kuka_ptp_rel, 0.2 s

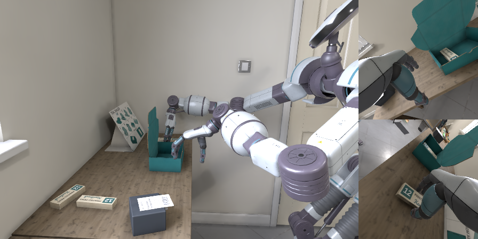R joints 75 44 -21 49 78 -89 -102, 812 -586 812, 19 -11 -97, 12 99 -9, 64, tips 21 16 154, 30 100 155, 6 100 154. L joints 89 33 -75 117 24 -84 72, 712 -18 906, 17 -2 -99, -98 10 -17, 101, tips 21 3 154, 30 -118 155, 6 -118 155. Torso joints 440. Base. Camera 794 1027 1333, -3 -97 -24, -100 3 1

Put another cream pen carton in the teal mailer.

R: PTP_REL {A1 0.07, A2 -0.43, A3 -0.11, A4 -1.10, A5 -0.22, A6 0.44, A7 -0.79}
R: GRIP(64.7)
L: PTP_REL {A1 0.00, A2 -0.07, A3 -0.01, A4 -0.17, A5 0.03, A6 0.08, A7 -0.05}
L: GRIP(101.0)
